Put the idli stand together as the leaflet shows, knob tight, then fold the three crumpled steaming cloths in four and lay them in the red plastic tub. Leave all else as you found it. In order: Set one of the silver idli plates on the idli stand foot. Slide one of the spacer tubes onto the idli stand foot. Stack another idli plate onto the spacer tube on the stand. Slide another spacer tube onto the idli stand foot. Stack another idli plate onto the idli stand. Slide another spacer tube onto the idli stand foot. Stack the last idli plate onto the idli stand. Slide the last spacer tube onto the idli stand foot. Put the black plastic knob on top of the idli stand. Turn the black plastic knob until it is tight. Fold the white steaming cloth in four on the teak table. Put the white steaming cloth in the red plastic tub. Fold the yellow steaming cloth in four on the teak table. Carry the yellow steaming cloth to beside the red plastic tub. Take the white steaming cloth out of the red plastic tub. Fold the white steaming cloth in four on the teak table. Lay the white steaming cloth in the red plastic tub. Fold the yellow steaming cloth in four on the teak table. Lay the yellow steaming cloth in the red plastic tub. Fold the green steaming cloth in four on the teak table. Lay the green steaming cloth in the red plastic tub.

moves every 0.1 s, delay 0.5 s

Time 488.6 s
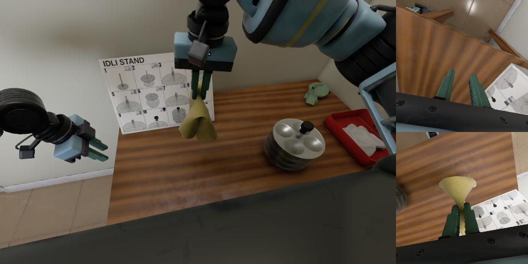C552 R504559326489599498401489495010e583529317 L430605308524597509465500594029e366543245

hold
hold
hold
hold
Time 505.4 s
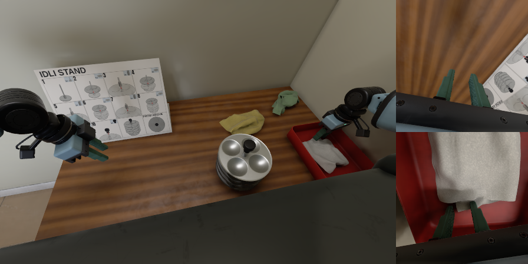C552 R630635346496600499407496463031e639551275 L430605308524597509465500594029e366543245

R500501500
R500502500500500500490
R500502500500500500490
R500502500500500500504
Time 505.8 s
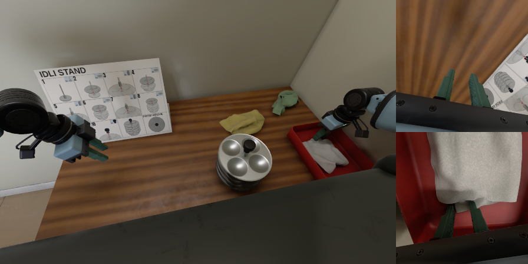C552 R630636346496600499407496463024e639551275 L430605308524597509465500594029e366543245

hold
R500502500500500500491
R500502500500500500491
hold
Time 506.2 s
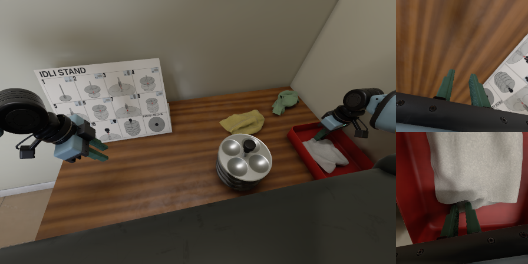C552 R630637346496600499407496463014e638552275 L430605308524597509465500594029e366543245

R500502500500499500503
R500502500500499500495
R500502500500500500494
hold
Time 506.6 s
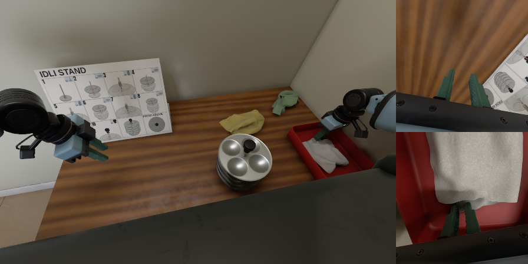C552 R630637346496600499407496463009e638552275 L430605308524597509465500594029e366543245

hold
hold
hold
hold
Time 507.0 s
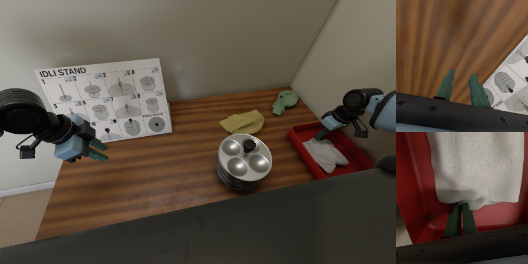C552 R630637346496600499407496463000e638552275 L430605308524597509465500594029e366543245

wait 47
R500497500
R500495499500501499506
R500493500500502498500
R499493500500503498523
R497496499501503499500
R495500497500504499517
R496501497
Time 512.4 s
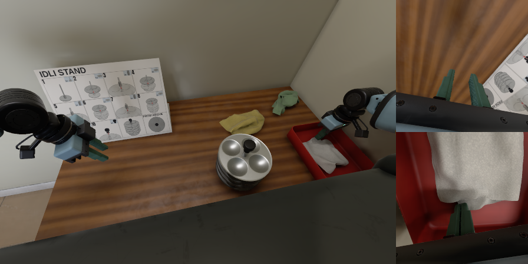C552 R630635346497600499407497463002e639551275 L430605308524597509465500594029e366543245

R496501498500502500500
R498501499
hold
hold
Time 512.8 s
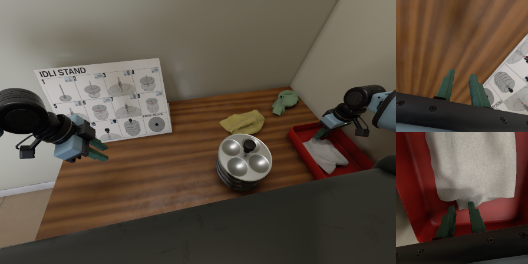C552 R629634346499600500405499468033e639550274 L430605308524597509465500594029e366543245

R500501500
R500502500
R500503500
R500504500
R500504500
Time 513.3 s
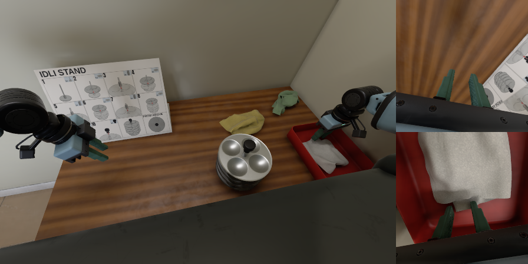C552 R628634345499600500405499470033e639550274 L430605308524597509465500594029e366543245

R500504500
R500503500
R499503500
R499504500
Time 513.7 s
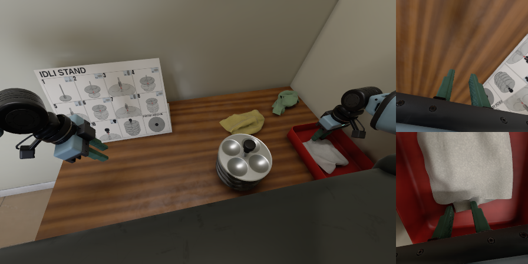C552 R628635345499600500405499470033e639551274 L430605308524597509465500594029e366543245

R500504500
R500504500500500500493
hold
R500504499500500500490
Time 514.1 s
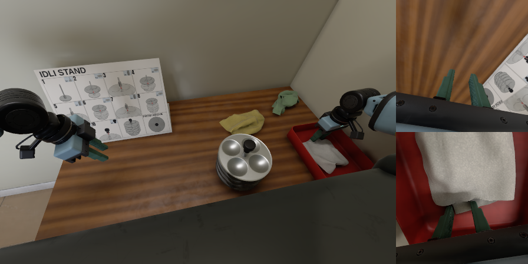C552 R628637345499600500405499470033e639551274 L430605308524597509465500594029e366543245

hold
R501504500500500500504
hold
R501503499
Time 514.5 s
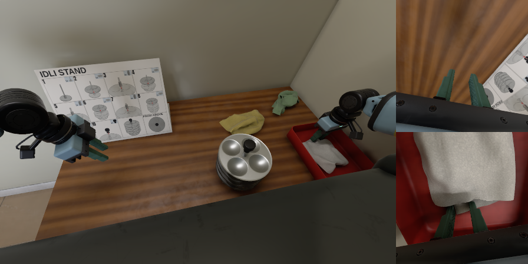C552 R628637345499600500405499470026e639551275 L430605308524597509465500594029e366543245

hold
R500503499500500499493
hold
hold
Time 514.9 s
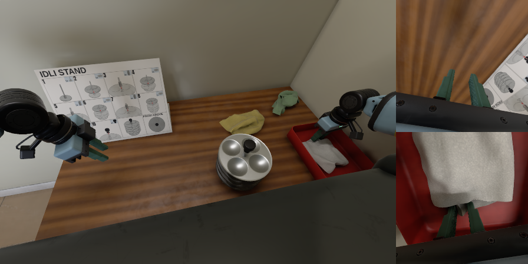C552 R628637345499600500405499470022e639551275 L430605308524597509465500594029e366543245

R501504500
R501504500500500500495
hold
hold
hold
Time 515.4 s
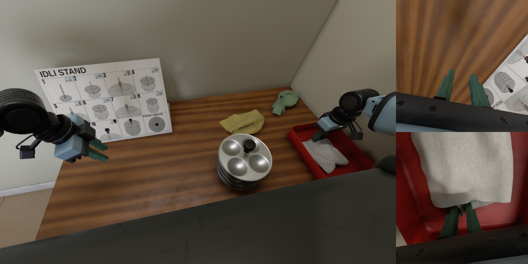C552 R628637345499600500405499470015e639551275 L430605308524597509465500594029e366543245

R502503499500500499495
R502503500500500499495
R501504500
hold
hold
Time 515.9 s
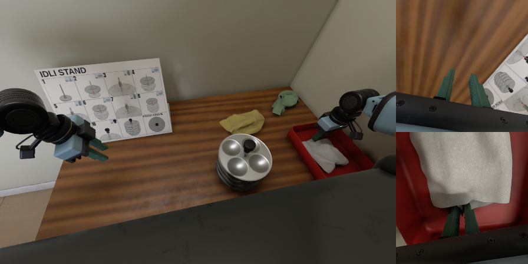C552 R628637345499600500405499470011e639551275 L430605308524597509465500594029e366543245

hold
hold
R500503499
hold
hold
R501504500
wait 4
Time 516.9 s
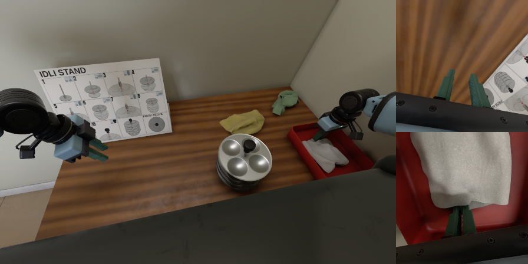C552 R628637345500600500405500470005e639551275 L430605308524597509465500594029e366543245

R500503500
hold
hold
hold
R500504499
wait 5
R501503500
hold
R500504500
hold
hold
hold
hold
R501503499
hold
hold
R500504500
hold
hold
hold
R500503499
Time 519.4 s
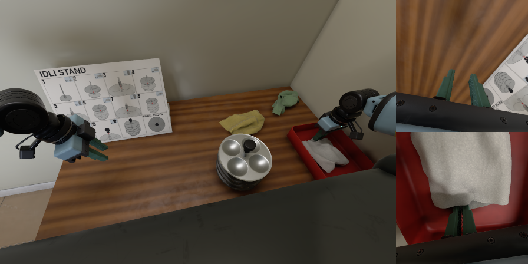C552 R628637345500600500405500470005e639551274 L430605308524597509465500594029e366543245

hold
hold
hold
R501504500
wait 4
R500503500
hold
hold
R500504500
hold
hold
R499495502
R498488505500501500500
R498480507
R497474507500501500500
R497471505
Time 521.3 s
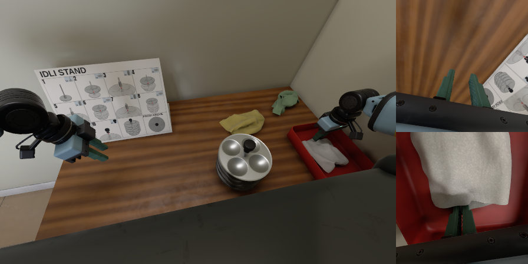C552 R628637345500600500405500470005e639551275 L430605308524597509465500594029e366543245

R498470503500501499500
R497469501500501499500
R495469499500502499500
R493469498
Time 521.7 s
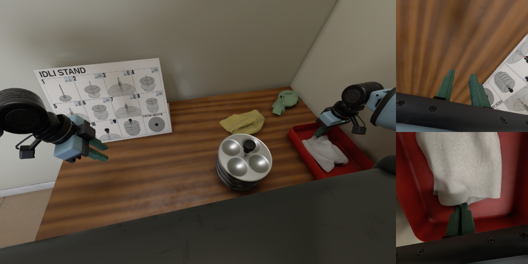C552 R627628348500600500404500471003e639550275 L430605308524597509465500594029e366543245

R492469497500501499500
R492469496500501498500
R491469496500502499500
R490470496500502499500
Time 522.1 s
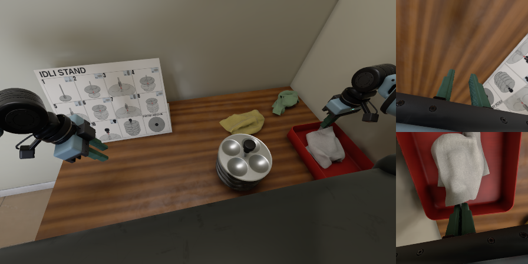C552 R625615348501600500404501473003e640546273 L430605308524597509465500594029e366543245

R490470497
R491469497499501499500
R491469497
R491470498500501500500
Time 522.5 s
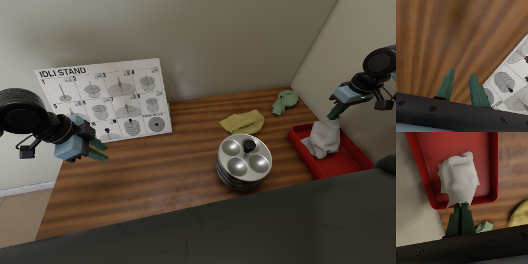C552 R622601347503600501403503475003e641544271 L430605308524597509465500594029e366543245

R491471499e498493505
R490469499500501500500
R490469499
R490470499
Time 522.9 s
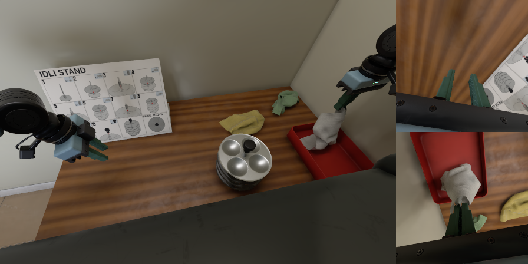C552 R618587345505600501403505477003e641542272 L430605308524597509465500594029e366543245

R490470499500501500500
R489470499
R489470500e493489511
R490474500499501500500e495482507
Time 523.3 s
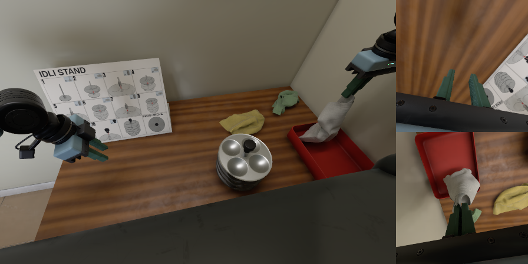C552 R614573345505600501403505478003e640539275 L430605308524597509465500594029e366543245

R491477500e497479503
R493483500e497484503
R495486500e497489503
R498494500e499495501
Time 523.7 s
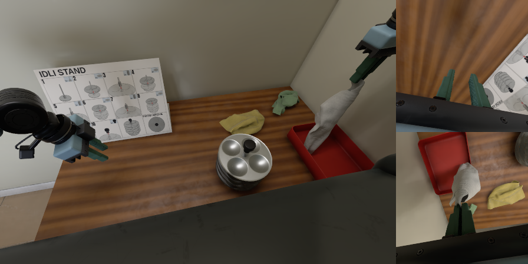C552 R609560344505600501402505479003e637536280 L430605308524597509465500594029e366543245

Re501498499
hold
hold
hold
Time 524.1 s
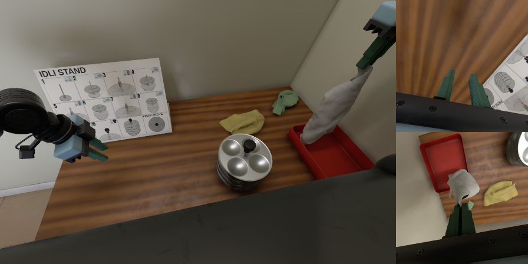C552 R606551344505600501402505480003e635528281 L430605308524597509465500594029e366543245

hold
hold
hold
hold
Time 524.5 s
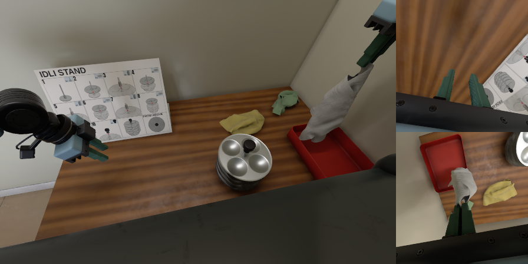C552 R606551344505600500402505480003e635528281 L430605308524597509465500594029e366543245

hold
hold
hold
hold
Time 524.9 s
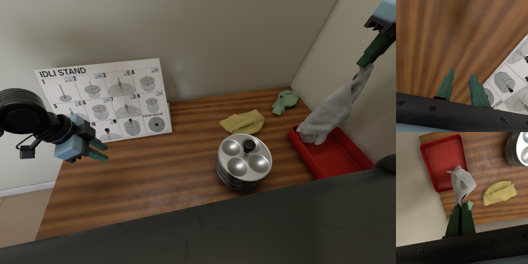C552 R606551344505600501402505480003e635528281 L430605308524597509465500594029e366543245

hold
hold
hold
hold
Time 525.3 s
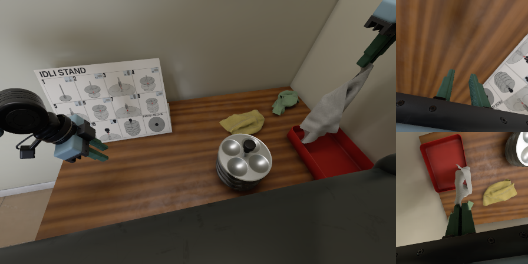C552 R606551344505600501402505480003e635528281 L430605308524597509465500594029e366543245

hold
hold
hold
hold
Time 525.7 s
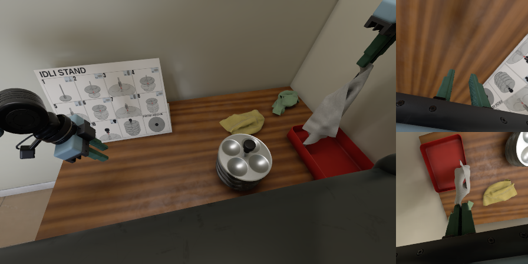C552 R606551344505600500402505480003e635528281 L430605308524597509465500594029e366543245

hold
hold
hold
hold
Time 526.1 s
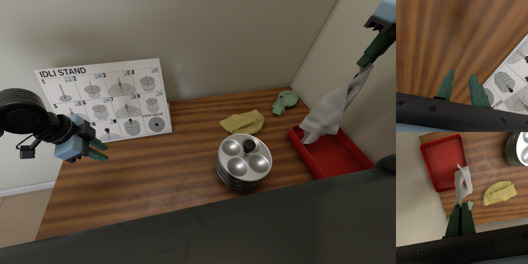C552 R606551344505600500402505480003e635528281 L430605308524597509465500594029e366543245

hold
hold
hold
hold
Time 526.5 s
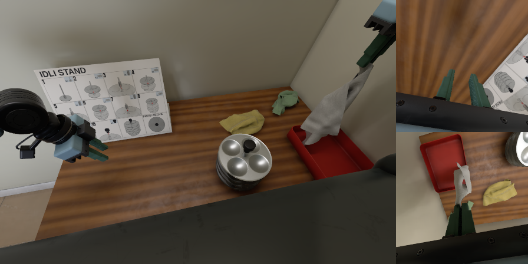C552 R606551344505600500402505480003e635528281 L430605308524597509465500594029e366543245

hold
hold
hold
hold
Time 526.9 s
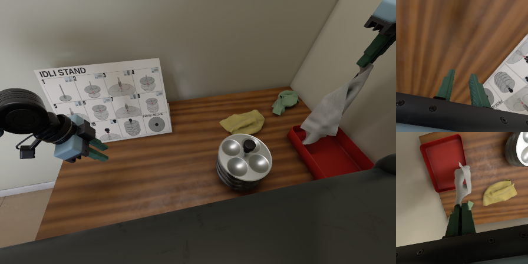C552 R606551344505600500402505480003e635528281 L430605308524597509465500594029e366543245

hold
hold
hold
hold
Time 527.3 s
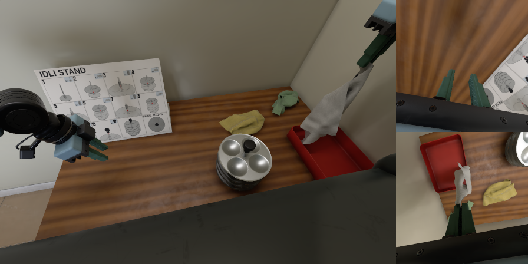C552 R606551344505600501402505480003e635528281 L430605308524597509465500594029e366543245

R493493504502500502500
R485486508505500503500
R479481512507500504500
R475479513507500505500
R471478514508500506500
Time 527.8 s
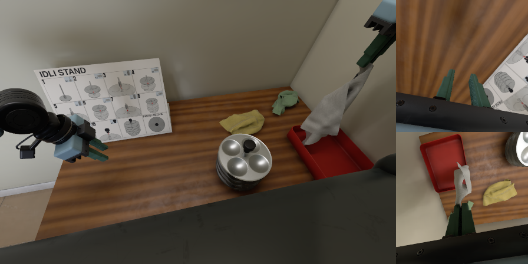C552 R606551344505600501402505480003e635528281 L430605308524597509465500594029e366543245

R469480514509500506500
R468484514509500505500
R467489513507500505500
R465493512504500504500
